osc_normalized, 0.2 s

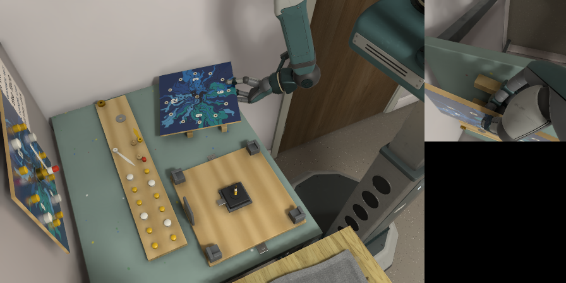R 373 355 78, 69 71 15, 1 20 -98, 3, tips 14 38 123, 21 54 123, 4 60 125. Base. Camera -269 813 840, 51 -31 -80, -53 -85 -1

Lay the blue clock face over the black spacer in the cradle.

[-0.028, 0.011, 0.146, 0.095, -0.076, 0.017, 1.00, 0.000, 0.000, 0.000, 0.000, 0.000, 0.000, 0.000, 0.000, 0.000, 0.000, 0.000, 0.000]
